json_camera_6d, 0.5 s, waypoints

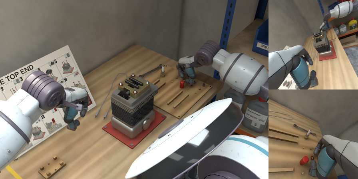R 252 -46 1517, 2 76 64, -40 -58 70, 14, tips 24 35 133, 26 82 135, 9 55 93. L -184 103 1026, 1 76 65, -27 62 -73, 12, tips 24 -35 134, 26 -81 136, 9 -54 93. Base. Camera 1786, -1 -76 -65
{"right": {"position": [0.252, -0.046, 1.517], "rotation": [-0.914, 0.276, -0.297, -0.405, -0.583, 0.705], "gripper": 0.014, "thumb": [0.024, 0.035, 0.133], "index": [0.026, 0.082, 0.135], "middle": [0.009, 0.055, 0.093]}, "left": {"position": [-0.184, 0.103, 1.026], "rotation": [0.962, 0.172, -0.213, -0.273, 0.624, -0.732], "gripper": 0.012, "thumb": [0.024, -0.035, 0.134], "index": [0.026, -0.081, 0.136], "middle": [0.009, -0.054, 0.093]}, "base": [0.000, 0.000, 0.000]}

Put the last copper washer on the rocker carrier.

{"right": {"position": [0.250, -0.035, 1.527], "rotation": [-0.914, 0.272, -0.299, -0.404, -0.592, 0.697], "gripper": 0.013, "thumb": [0.024, 0.035, 0.133], "index": [0.025, 0.082, 0.135], "middle": [0.009, 0.055, 0.093]}, "left": {"position": [-0.184, 0.103, 1.027], "rotation": [0.962, 0.171, -0.213, -0.273, 0.624, -0.732], "gripper": 0.012, "thumb": [0.024, -0.034, 0.134], "index": [0.026, -0.081, 0.136], "middle": [0.009, -0.054, 0.093]}, "base": [0.000, 0.000, 0.000]}
